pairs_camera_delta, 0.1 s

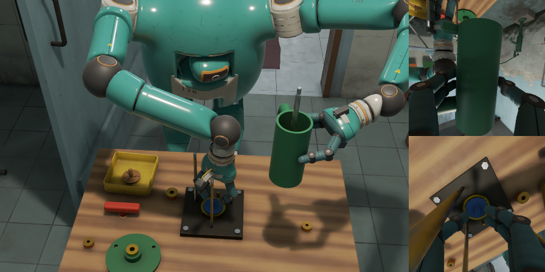R 26 153 1279, -8 70 71, -82 -45 35, 26, tips 0 -22 145, 12 21 146, -12 21 147. L 191 21 1072, -90 42 -14, 39 62 -68, 67, tips 0 43 145, 12 -41 146, -12 -42 147. Base. Camera 1049, -1 -74 -67

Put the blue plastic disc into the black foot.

R: position x=+0 y=-1 z=-1 rotation rx=-0.1 ry=+0.0 rz=+0.0 thumb thumb_x=+0 thumb_y=+0 thumb_z=+0 index index_x=+0 index_y=+0 index_z=+0 middle middle_x=+0 middle_y=+1 middle_z=+0 | L: position x=+0 y=-3 z=-2 rotation rx=+0.2 ry=-0.1 rz=+0.1 grip=-15 thumb thumb_x=+0 thumb_y=-47 thumb_z=-18 index index_x=+0 index_y=+40 index_z=-12 middle middle_x=+0 middle_y=+41 middle_z=-12 | base forward=+0 left=+0 turn_left=+0.0
